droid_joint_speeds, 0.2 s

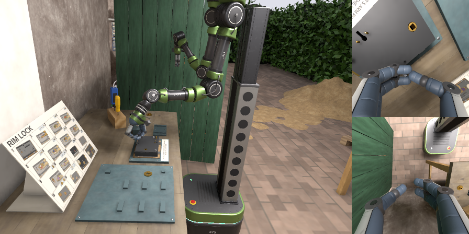R joints 37 0 138 -30 -107 -149, 325 -469 303, -1 0 -100, -8 100 0, 16, tips 0 -17 146, 12 16 147, -12 16 146. L joints 22 3 88 -24 -48 -146, 522 443 56, 10 10 -99, 68 72 14, 0, tips 0 6 129, 12 -6 130, -12 -5 130. Torso joints 789. Base. Camera 339 1507 616, -2 -93 -37, -100 -1 6

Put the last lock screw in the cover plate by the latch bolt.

[0.00, 0.00, 0.00, 0.00, 0.00, 0.00, 0.88, 0.000, 0.000, 0.000, 0.000, 0.000, 0.000, 0.000, 0.000, 0.000, 0.05, -0.02, 0.01, 0.04, 0.04, -0.05, 1.00, 0.000, 0.000, 0.000, 0.000, 0.000, 0.000, 0.000, 0.000, 0.000, 0.000, 0.000, 0.000, 0.00]
